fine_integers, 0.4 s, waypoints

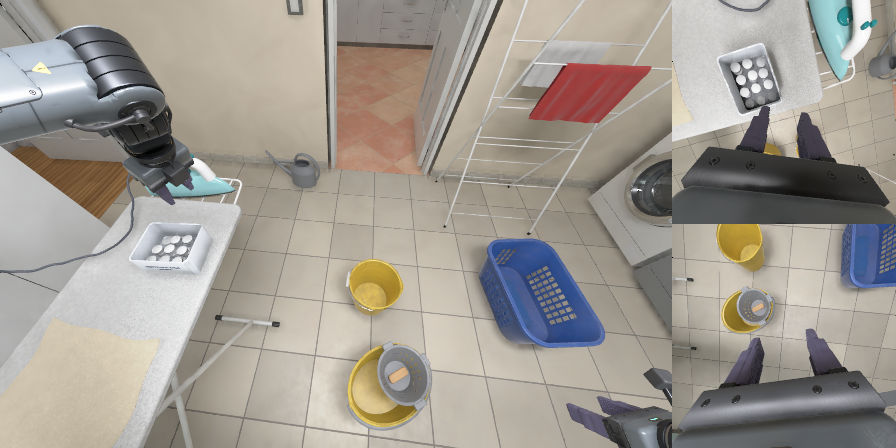R 272 -501 885, 29 8 -95, 28 -96 1, 60. L 558 400 1102, 14 29 -95, 91 -41 1, 40. Base. Head 7 54. Camera 232 9 1493, 58 7 -81, 12 -99 0
27150,-50069,88528,-30398,-4336,-4649,6000,55814,40025,110172,-24709,-16049,-4193,4022,0,0,0,1187,9506

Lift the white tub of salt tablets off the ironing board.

21500,-49034,75297,-30611,-1806,-5822,6000,56728,43943,103483,-19404,-20072,-4422,4022,-28,-3,-1,1187,9507
